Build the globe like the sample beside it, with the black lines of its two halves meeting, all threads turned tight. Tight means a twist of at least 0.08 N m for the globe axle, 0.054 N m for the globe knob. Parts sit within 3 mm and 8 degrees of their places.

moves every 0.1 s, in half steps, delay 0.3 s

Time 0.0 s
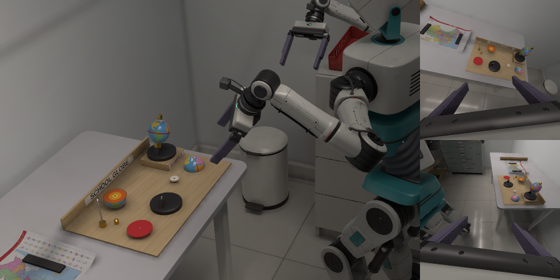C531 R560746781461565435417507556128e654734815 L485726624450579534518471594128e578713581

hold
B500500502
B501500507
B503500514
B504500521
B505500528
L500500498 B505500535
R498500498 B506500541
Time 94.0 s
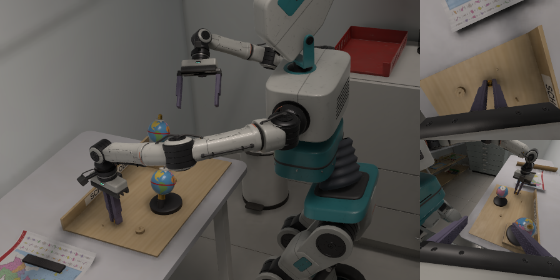C531 R466760742490565425402507519128e538748810 L397809649500600500425500566015e459725611

L558414540483486506500
L568418547483482508500
L575424552483482510500
L581428554481482510500e503446534
L583436556481482512500e502444546
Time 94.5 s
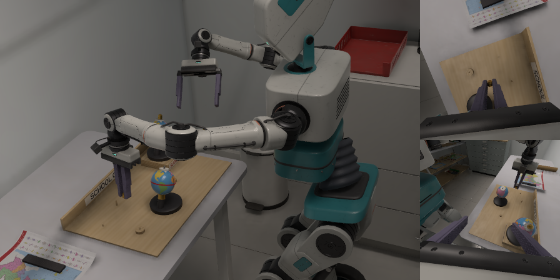C531 R466760742490565425402507519128e538748810 L407788657494599490419501559015e461714608

L583446556483482512500
L580462550485484511500
L570478541487488509500
L548502523491490505500
L525520506496492504500
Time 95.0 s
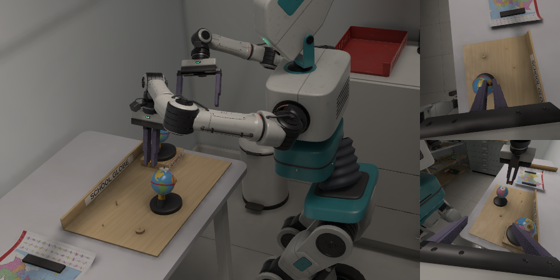C531 R466760742490565425402507519128e538748810 L432769673484594470410498543015e462698621

L510524499498496502500
L502514498
L498508498
L498508496
hold
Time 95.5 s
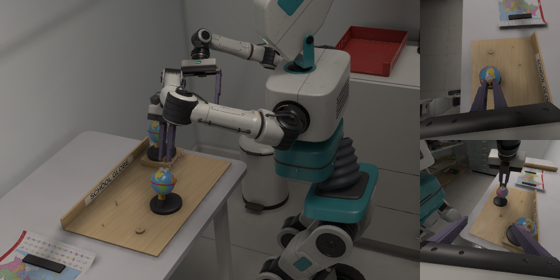C531 R466760742490565425402507519128e538748810 L439772676482592465408497538015e461697626

hold
L500502500
hold
hold
hold
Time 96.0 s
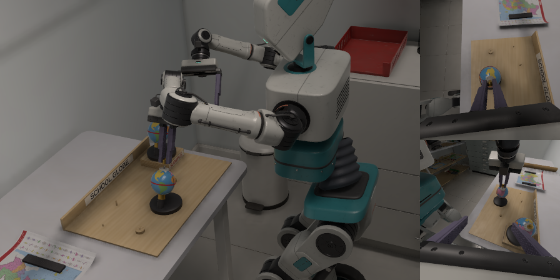C531 R466760742490565425402507519128e538748810 L439773675482592465408497538015e461698626

L498502500
L498504500
L500508498
L500510496498500502500
L498510496
L496508498
L498506498
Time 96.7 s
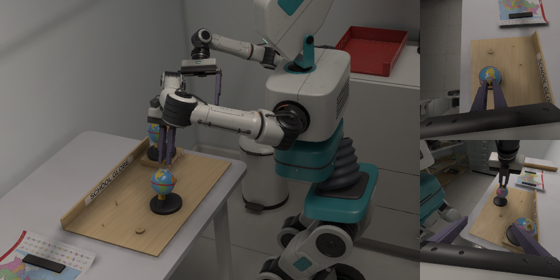C531 R466760742490565425402507519128e538748810 L439774675482592465408497538015e461698625

hold
hold
L500502500492544481500
L500502500483590464500
L500502500480606458500e498504496
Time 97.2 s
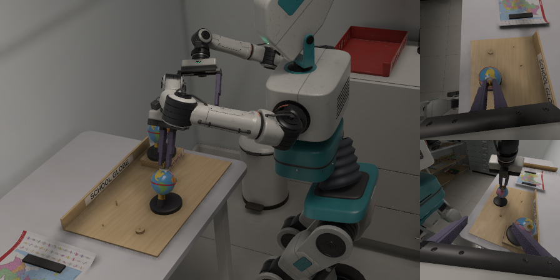C531 R466760742490565425402507519128e538748810 L438776674482592464408497538015e460699626

L500502500480608458500
L500502500480608458500
L500502500480608458500
L500502500478608458500
L500502500478608458500e500502500
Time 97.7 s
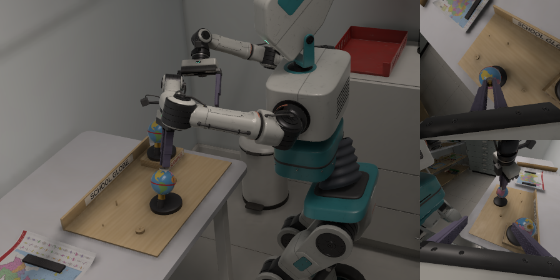C531 R466760742490565425402507519128e538748810 L438776674482592464482533593015e460701625

L500502502480608456500
L500502502480608456500
L500502502480608458500
L500502502480608458500
L500502502480608458500e500500500
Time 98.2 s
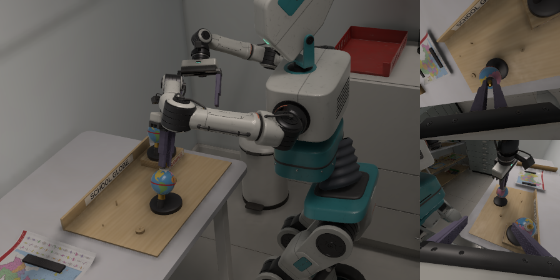C531 R466760742490565425402507519128e538748810 L438776674482592464573537558015e459702625

L500502502480608458500
L500502502480608458500
L502502502480608458500
L502502502478608458500
L502502502478608458500
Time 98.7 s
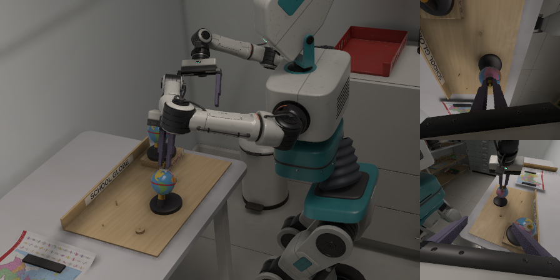C531 R466760742490565425402507519128e538748810 L438776674482592464591502459015e459703624

L502502502480606458500e500500500
L502502500480606456500
L502502500478608456500
L502502500478608458500e500498502
L502502500478608458500e506480505
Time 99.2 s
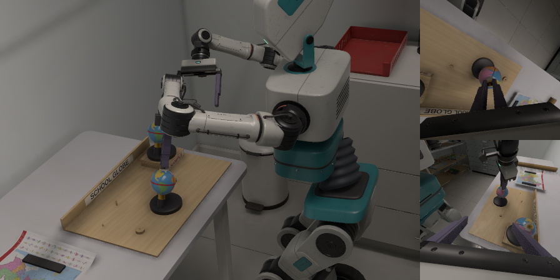C531 R466760742490565425402507519128e538748810 L438776674482592465507465406015e459705624

L502502500480600460512
L502502500486564475500
L502502500495526489500
hold
hold
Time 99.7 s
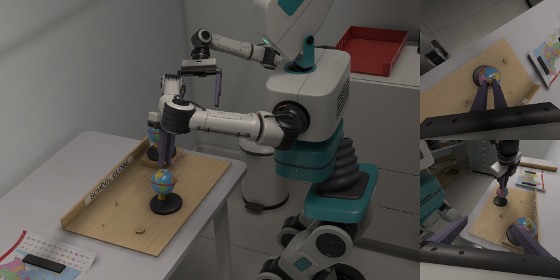C531 R466760742490565425402507519128e538748810 L438776674482592464417467456015e459703625

hold
L498500500500500500500
hold
hold
hold
L500498500508454517500
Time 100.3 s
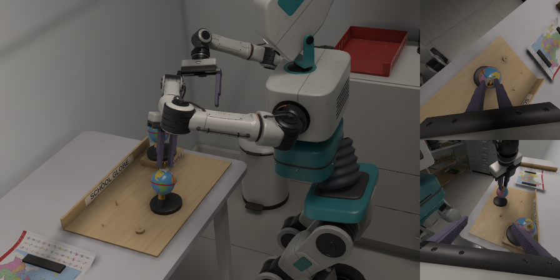C531 R466760742490565425402507519128e538748810 L438776674482592464415468459027e459704624

L500498500517408536500e502492502
L500500500520394542500
L500500500520392542500
L500500498520392542500e504490500
L500498500520392542500
L500498500522392542500
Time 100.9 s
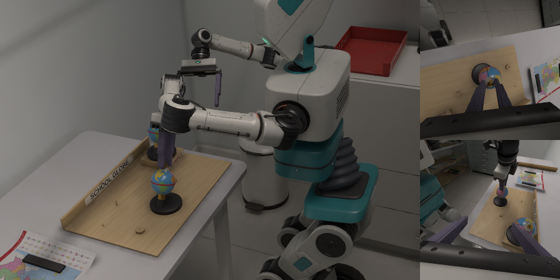C531 R466760742490565425402507519128e538748810 L438776674482592464467460414027e459703625

L498500500522392542500
L500500500520394542500e502492500
L500500500520394542500
L500500500520392542500
L500500500522392542500e504490500
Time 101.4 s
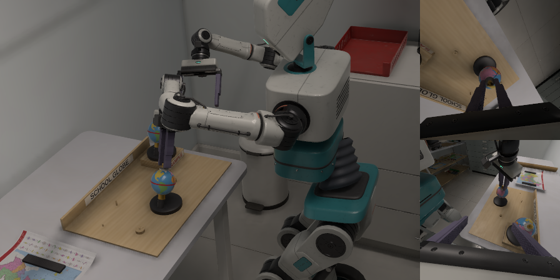C531 R466760742490565425402507519128e538748810 L438776674482592464562482423027e460701625

L500500500522392542500
L500500500520392542500
L500500500520392542500e504490504
L500500500520394542500
L502500500520394542500
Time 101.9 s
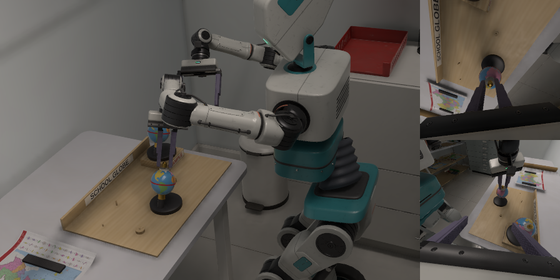C531 R466760742490565425402507519128e538748810 L438776674482592464596524515027e460699625

L500500500520392542500e506486503
L500500500520392542500
L500498500520392542500
L500500500522392542500
L500500500520392542500
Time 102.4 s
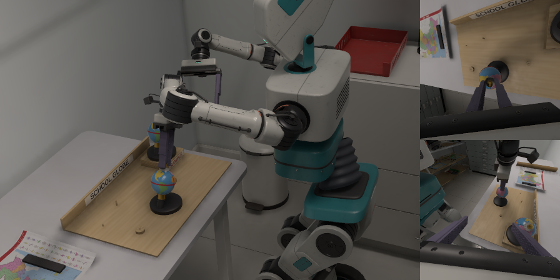C531 R466760742490565425402507519128e538748810 L438776674483592464522539589027e462696626

L500500500520394542500e505486507
L500500502518400540473
L500500500512438523500
L500500500503478508500
hold
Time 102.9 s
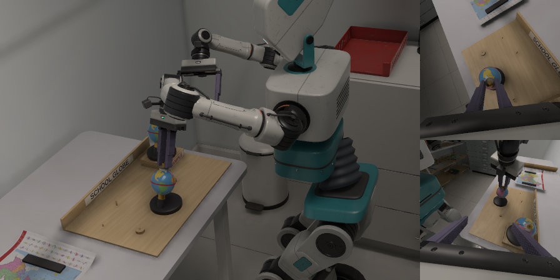C531 R466760742490565425402507519128e538748810 L438776674482592464417506556027e463692628

L500500500
hold
L498500500500508496500
L498500500492546481500
L498500500483586466500
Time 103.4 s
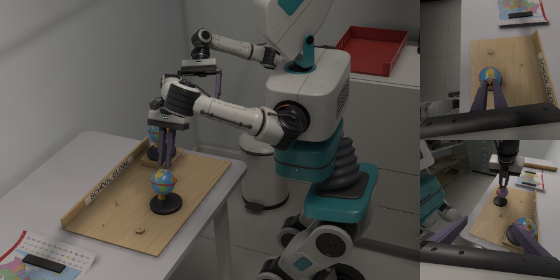C531 R466760742490565425402507519128e538748810 L438776674482592464408498540015e463692628

L498500500480604460500e496508496
L498500500480608458500
L498500500480608458500
L498500500480608458500
L498500500480608458500e498506496
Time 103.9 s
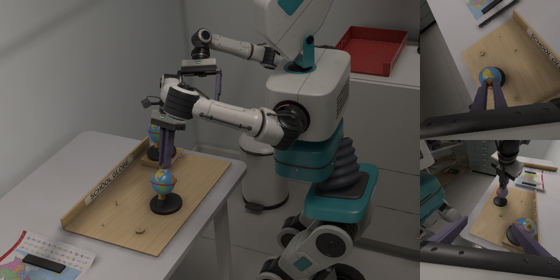C531 R466760742490565425402507519128e538748810 L438776674483592464453525585015e462695627

L498500500482608458500
L498500500482608458500
L498500500480608458500
L500500500480608458500
L500500500480608458500e498504498
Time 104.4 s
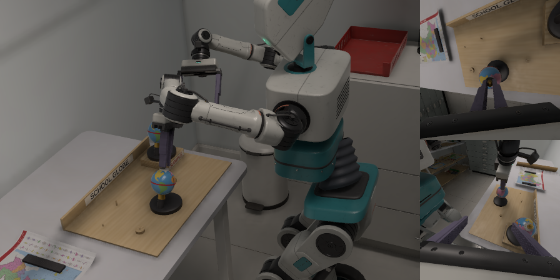C531 R466760742490565425402507519128e538748810 L438776674483592464549540578015e461697626

L500500500480608458500
L500502500480608458500
L500502500480608458500
L500500500480608458500e498506500
L500500500480606458500
